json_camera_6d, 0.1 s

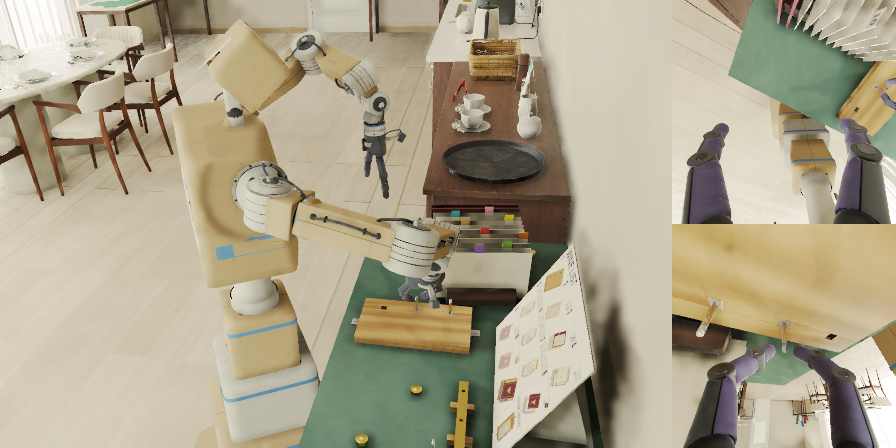R 207 183 1584, -7 50 87, -99 9 -13, 20, tips 0 -19 146, 0 18 147. L 112 -115 1732, 6 87 48, 30 45 -84, 126, tips 0 75 146, 0 -74 147. Base. Camera 1007, -6 -87 -48
{"right": {"position": [0.207, 0.183, 1.584], "rotation": [0.139, 0.864, -0.484, -0.988, 0.086, -0.129], "gripper": 0.020, "thumb": [0.000, -0.019, 0.146], "index": [0.000, 0.018, 0.147]}, "left": {"position": [0.112, -0.115, 1.732], "rotation": [0.953, -0.191, 0.235, 0.298, 0.448, -0.843], "gripper": 0.126, "thumb": [0.000, 0.075, 0.146], "index": [0.000, -0.074, 0.147]}, "base": [0.000, 0.000, 0.000]}

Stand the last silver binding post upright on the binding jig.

{"right": {"position": [0.204, 0.155, 1.569], "rotation": [0.139, 0.865, -0.483, -0.988, 0.086, -0.130], "gripper": 0.020, "thumb": [0.000, -0.019, 0.146], "index": [0.000, 0.019, 0.147]}, "left": {"position": [0.111, -0.116, 1.732], "rotation": [0.953, -0.190, 0.236, 0.298, 0.448, -0.843], "gripper": 0.126, "thumb": [0.000, 0.075, 0.146], "index": [0.000, -0.074, 0.147]}, "base": [0.000, 0.000, 0.000]}
